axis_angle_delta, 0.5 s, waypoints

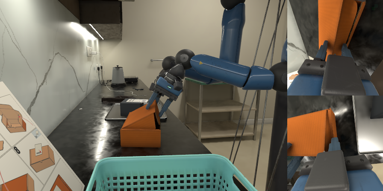R 491 -215 940, 41 2 -91, -29 -95 -15, 0. L 524 -82 972, 47 -18 -86, -81 31 -51, 47. Base. Camera 776 614 1167, -28 -94 -18, -96 29 -1

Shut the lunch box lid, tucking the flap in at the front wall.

right position: 0.0 0.0 -0.6; rotation: -0.21 0.96 0.18 0.6; gripper: 0.1
left position: 0.7 -0.2 -1.7; rotation: 0.34 0.94 -0.02 2.0; gripper: 4.4
base: 0.0 0.0 0.0
